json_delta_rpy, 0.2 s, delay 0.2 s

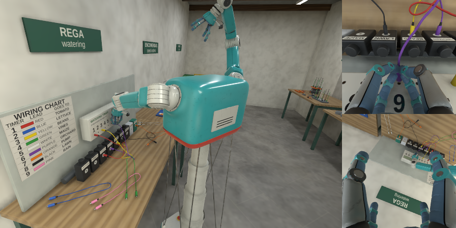R 287 -183 875, 57 28 -77, -26 95 15, 126, tips 0 -73 123, 72 0 123, 0 72 123, -72 0 123. L 640 270 210, 16 12 -98, -98 11 -14, 6, tips 0 6 121, 8 0 122, 0 -13 124, -13 0 124. Base. Camera -561 677 777, 73 -58 -36, -60 -80 5

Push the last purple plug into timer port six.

{"left": {"position": {"x": 4.1, "y": 3.1, "z": -0.5}, "rotation": {"roll": 0.3, "pitch": -0.4, "yaw": -0.1}, "grip": 0.00, "thumb": {"thumb_x": 0.0, "thumb_y": -2.0, "thumb_z": -1.8}, "index": {"index_x": -2.9, "index_y": 0.0, "index_z": -3.8}, "middle": {"middle_x": 0.0, "middle_y": 3.0, "middle_z": -3.0}, "ring": {"ring_x": 3.1, "ring_y": 0.0, "ring_z": -3.1}}}
